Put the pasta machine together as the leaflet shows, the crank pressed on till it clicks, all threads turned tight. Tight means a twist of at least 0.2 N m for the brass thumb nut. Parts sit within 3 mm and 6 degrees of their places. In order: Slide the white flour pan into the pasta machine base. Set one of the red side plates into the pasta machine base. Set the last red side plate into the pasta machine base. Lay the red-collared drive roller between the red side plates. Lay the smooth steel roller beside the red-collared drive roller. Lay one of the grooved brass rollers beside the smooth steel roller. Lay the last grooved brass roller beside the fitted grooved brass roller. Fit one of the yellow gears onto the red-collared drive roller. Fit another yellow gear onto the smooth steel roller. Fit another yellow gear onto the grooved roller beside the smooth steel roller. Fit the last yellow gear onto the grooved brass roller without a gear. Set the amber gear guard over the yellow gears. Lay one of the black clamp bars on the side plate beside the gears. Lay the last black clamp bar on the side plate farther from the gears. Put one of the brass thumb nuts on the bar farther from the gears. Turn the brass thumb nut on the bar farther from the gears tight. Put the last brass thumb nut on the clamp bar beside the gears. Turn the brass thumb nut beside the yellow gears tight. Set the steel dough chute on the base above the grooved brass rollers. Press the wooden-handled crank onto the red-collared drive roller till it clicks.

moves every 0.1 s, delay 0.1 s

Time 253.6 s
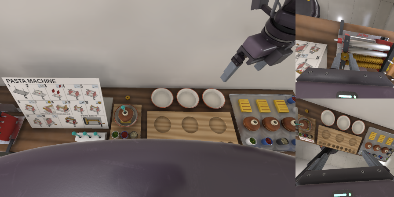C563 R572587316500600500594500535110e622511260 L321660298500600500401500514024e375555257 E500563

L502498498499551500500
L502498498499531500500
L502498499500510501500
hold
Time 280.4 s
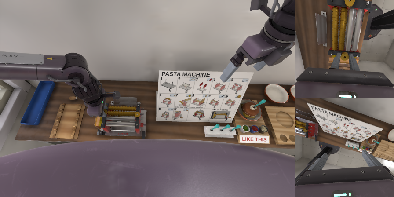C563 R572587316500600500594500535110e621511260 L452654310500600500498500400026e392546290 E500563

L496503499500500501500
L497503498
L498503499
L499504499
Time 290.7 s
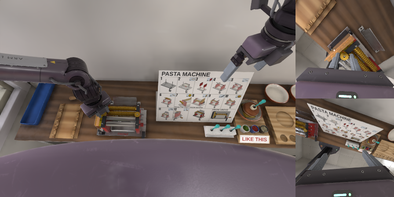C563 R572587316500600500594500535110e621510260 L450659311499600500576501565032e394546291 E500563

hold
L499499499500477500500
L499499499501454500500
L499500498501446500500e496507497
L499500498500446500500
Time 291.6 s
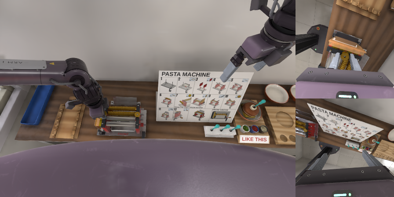C563 R572587316500600500594500535110e621511260 L450660311499600500458500591032e390553288 E500563

L499500499500445500500
L499500499501446500500
L499500499501446500500e499505498
L500499499500446500500
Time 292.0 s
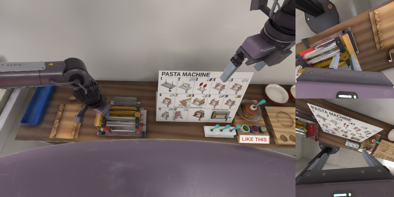C563 R572587316500600500594500535110e621511260 L450660311499600500405499530032e389556286 E500563

L501499499500445500500
L500500498500445500500
L500500499501445500500
L499499499501446500500e499504498
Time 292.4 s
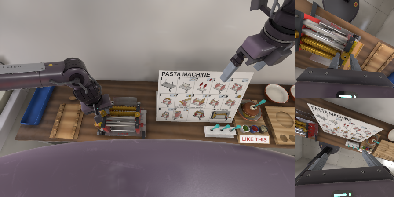C563 R572587316500600500594500535110e621510260 L450660311500600500414500449032e389559284 E500563

L499499499500446500500
L500499499500445500500
L501500499500445500500
L500500499500445500500e501504500
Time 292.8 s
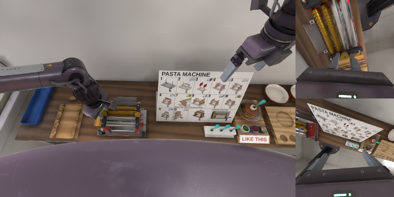C563 R572587316500600500594500535110e621510260 L450659311499600500480500402032e388562283 E500563

L500500499500445500500
L500499499500446500468
L500499498500446500500
L500499499501453500500
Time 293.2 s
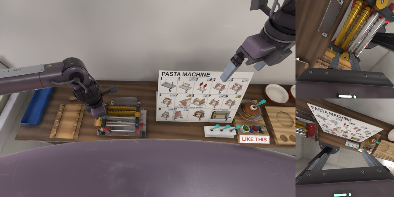C563 R572587316500600500594500535110e621510260 L450659311499600500559500420032e388564282 E500563

L500500499501492500500e502499502
L499500499500533500500
L500499499499551500500
L500499499500554500500
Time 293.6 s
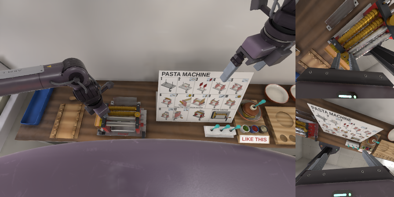C563 R572587316500600500594500535110e621511260 L450660311500600500554500416025e388563283 E500563

L500499499500555500500e501493504
L500499499500555500500
L500499499500555500500
L500499499500555500500
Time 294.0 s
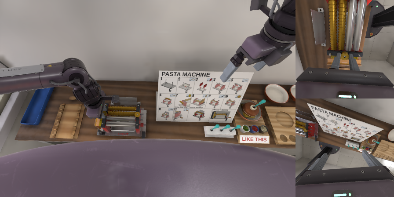C563 R572587316500600500594500535110e621511260 L450660311500600500474500403025e388561284 E500563

L500499499500555500500e504492506
L500499499500554500500
L500499499500554500500
L500499499500555500500
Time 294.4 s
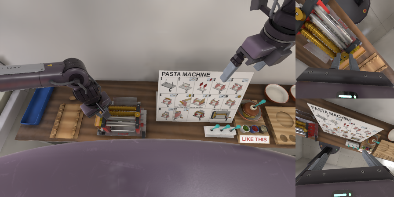C563 R572587316500600500594500535110e621510260 L450660311500600500411500455025e389558285 E500563

L500499499500555500500e505492506
L500499499500554501500
L500499499500554501500
L500499499500555500500
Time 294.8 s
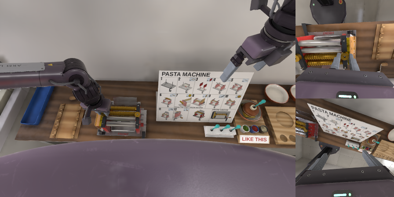C563 R572587316500600500594500535110e621511260 L450660311500600500407499536025e390555287 E500563

L500500499500555500500
L500500499500555500500e505491506
L500500499500555500500
L500500499500555500500
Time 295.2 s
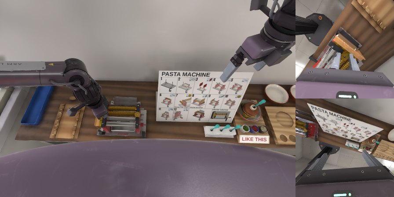C563 R572588316500600500594500535110e621511261 L450660311500600500465500594025e391552289 E500563

L500500499500554500500
L500499499500554500510
L500499499500555500507e506490508
L500499499500551501500
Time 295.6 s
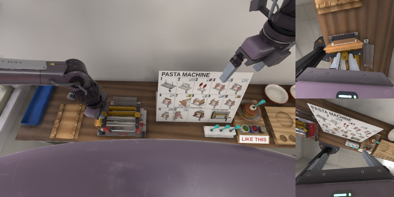C563 R572588316500600500594500535110e621511260 L450660311500600500545500589025e393548290 E500563

L500499499500531501500
L500499499500511500500
L499500499
hold
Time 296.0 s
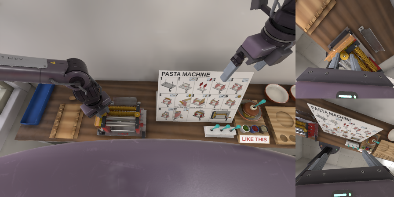C563 R572587316500600500594500535110e620510260 L450659311500600501576500565032e393546291 E500563

hold
hold
hold
L500500499500476500500
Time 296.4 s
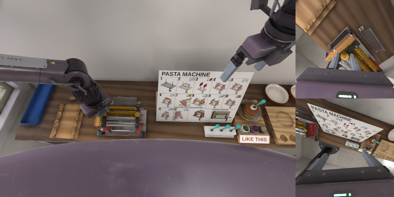C563 R572587316500600500594500535110e621510260 L450660311500600500576500565032e393546291 E500563

L500500499500453500500
L500499499500446500500
L499499499500446500500
L499500499500445500500e498506498
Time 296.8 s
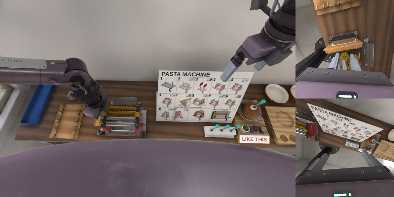C563 R572587316500600500594500535110e621510260 L450660311499600500509500600032e391550289 E500563

L500500499501445500500
L501499499501446500500
L500499499500446500500
L499499499500445500500
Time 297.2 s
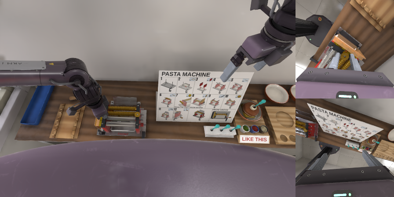C563 R572587316500600500594500535110e621510260 L450660311500600500441500580032e391553288 E500563

L500500499501445500500e498505498
L500500499501446500500
L500500499500446500500
L500499499500445500500
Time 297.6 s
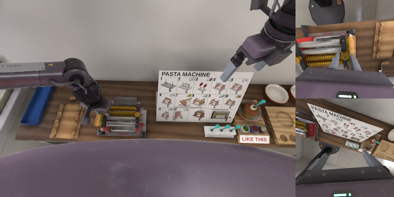C563 R572587316500600500594500535110e621510260 L450660311500600500400500499032e389557286 E500563

L500499499500445500500e500505499
L500500498500445500500
L499500499501445500500
L499500499500446500500
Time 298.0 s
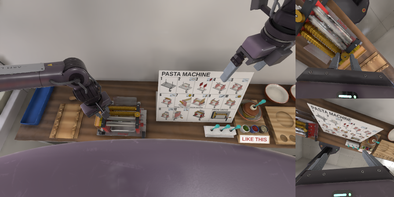C563 R572587316500600500594500535110e621510260 L450660311500600500434500425032e388560284 E500563

L500499499500446500500e501504500
L500499499500445500500
L500499499500445500500
L500500499500445500500
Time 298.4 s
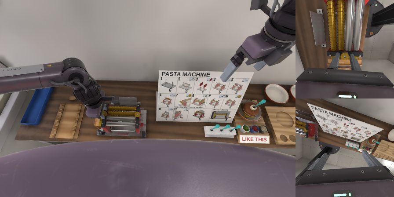C563 R572587316500600500594500535110e621510260 L450660311500600500501500400032e388561283 E500563

L500500499500446500468e500504499
L500499498500446500500
L500499498500453500500
L500500499500492500500
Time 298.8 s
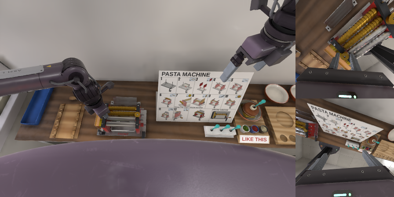C563 R572587316500600500594500535110e621510260 L450660310500600500574500433032e388564282 E500563

L500500500500533500500
L500500499500551500500e502493505
L500500499500555500500
L500500499500555500500
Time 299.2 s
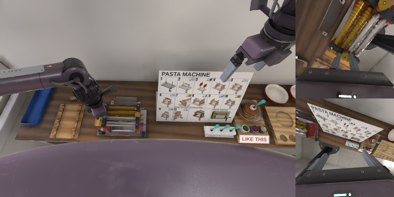C563 R572587316500600500594500535110e621511261 L450660311500600500526500403025e388563283 E500563

L500500499500555500500
L500500499500555500500e502493505
L500500499500554500500
L500500499500554500500
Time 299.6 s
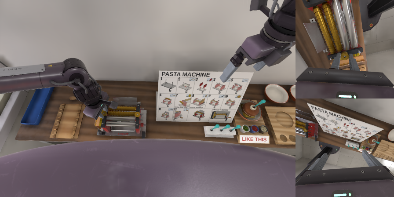C563 R572587316500600500594500535110e621511260 L450660311499600500445500416025e389560284 E500563

L500500499500555500500
L500500499500555500500e503493505
L500500499500555500500
L500500499500555500500
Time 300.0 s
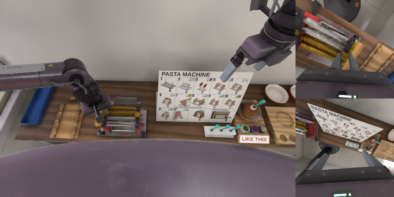C563 R572587316500600500594500535110e621511260 L450660311500600500401500485025e389557286 E500563

L500500499500554500500
L500500499500554500500e505492506
L500500499500555500500
L500500499500555501500
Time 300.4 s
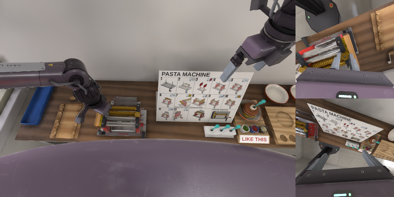C563 R572587316500600500594500535110e621511260 L450660311500600500422500563025e390554287 E500563

L500500499500555501500
L500500499500555500500
L500500499500555500500e506491506
L500500499500554500500
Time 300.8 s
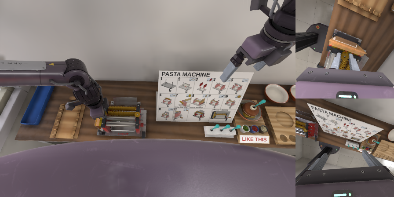C563 R572587316500600500594500535110e621510260 L450660311499600500495500600025e391551289 E500563

L500500499499554500510
L500500499499555500507
L500500499500551500500
L500499499500531500500
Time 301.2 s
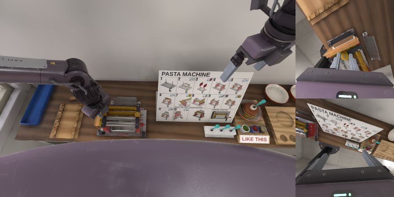C563 R572587316500600500594500535110e621510260 L450660311499600500569500572025e393548291 E500563

L500499499500511500500
hold
hold
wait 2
L500500499500476500500e501502501
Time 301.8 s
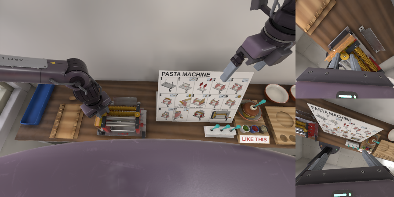C563 R572587316500600500594500535110e621510260 L450660311499600500576500565032e393547291 E500563

L500500499500453500500
L499500499501446500500
L499499499501446500500
L500499499500446500500e498507498
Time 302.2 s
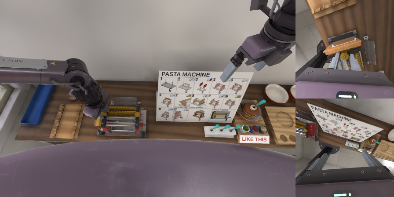C563 R572587316500600500594500535110e621511260 L450660310499600500520500598032e391551289 E500563

L500500499500445500500
L500500499501445500500
L499500499501446500500
L500499499500445500500e499504499
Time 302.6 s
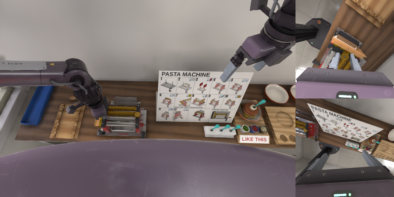C563 R572587316500600500594500535110e621511260 L450660310499600500440499580032e390554287 E500563

L500499499500445500500
L500500499500446500500
L499500499500445500500
L500499499501445500500
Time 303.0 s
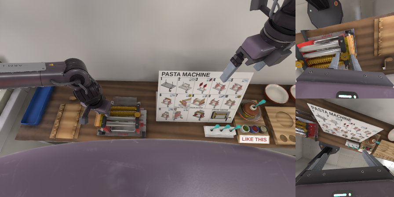C563 R572587316500600500594500535110e621511260 L450660311500600500402500520032e390556286 E500563

L500499499501446500500e500504499
L500500499500445500500
L500500499500445500500
L500500499500446500500
